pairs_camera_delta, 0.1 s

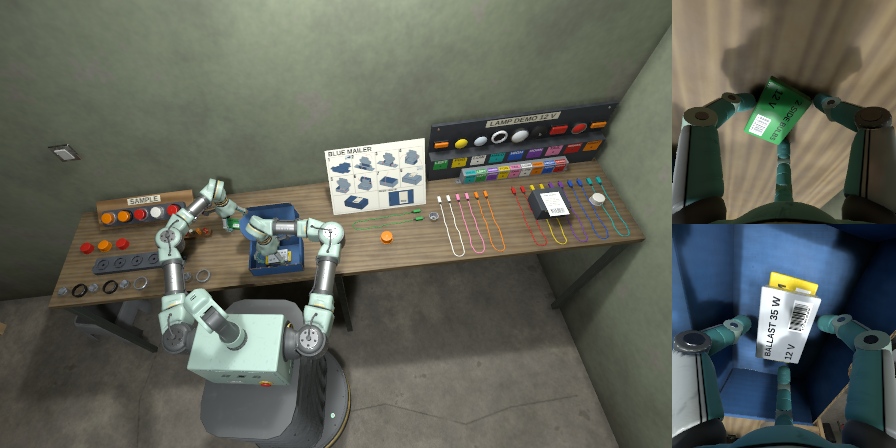R -263 141 1569, 11 54 83, -20 83 -52, 84, tips 0 -50 147, 44 25 146, -43 25 147. L -474 -13 1717, 10 54 83, -76 -50 42, 74, tips 0 46 146, 39 -22 146, -39 -23 147. Base. Camera 2238, -10 -54 -83

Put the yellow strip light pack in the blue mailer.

R: position x=-1 y=-9 z=-14 rotation rx=-0.2 ry=+0.0 rz=-0.1 grip=+1 thumb thumb_x=+0 thumb_y=-1 thumb_z=+0 index index_x=+0 index_y=+0 index_z=+0 middle middle_x=+0 middle_y=+0 middle_z=+0 | L: position x=+0 y=+0 z=+0 grip=-9 thumb thumb_x=+0 thumb_y=-4 thumb_z=+0 index index_x=-6 index_y=+3 index_z=-1 middle middle_x=+6 middle_y=+3 middle_z=-1 | base forward=+0 left=+0 turn_left=+0.0
